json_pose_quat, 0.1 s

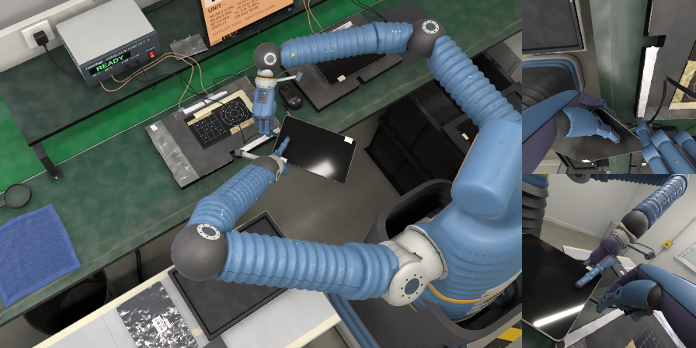R 636 221 93, -27 0 -96, -63 76 18, 0, tips 15 39 143, 17 54 143, 6 37 76, -9 36 58. L 581 203 85, 60 -77 -23, 33 -3 94, 0, tips 7 -37 145, 24 -50 139, 11 -53 145, -10 -62 141. Camera -50 768 1678, 33 -25 -91, -54 -84 4
{"right": {"position": [0.636, 0.221, 0.093], "rotation": [0.127, 0.346, -0.928, -0.047], "gripper": 0.000, "thumb": [0.015, 0.039, 0.143], "index": [0.017, 0.054, 0.143], "middle": [0.006, 0.037, 0.076], "ring": [-0.009, 0.036, 0.058]}, "left": {"position": [0.581, 0.203, 0.085], "rotation": [0.606, 0.705, 0.344, 0.129], "gripper": 0.000, "thumb": [0.007, -0.037, 0.145], "index": [0.024, -0.050, 0.139], "middle": [0.011, -0.053, 0.145], "ring": [-0.010, -0.062, 0.141]}}

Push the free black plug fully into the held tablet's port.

{"right": {"position": [0.638, 0.224, 0.093], "rotation": [0.125, 0.352, -0.927, -0.043], "thumb": [0.017, 0.066, 0.137], "index": [0.019, 0.026, 0.129], "middle": [0.006, 0.037, 0.073]}, "left": {"position": [0.581, 0.203, 0.086], "rotation": [0.608, 0.703, 0.347, 0.127], "thumb": [0.023, -0.079, 0.134], "index": [0.021, -0.040, 0.133], "middle": [0.004, -0.029, 0.130], "ring": [-0.010, -0.043, 0.133]}}
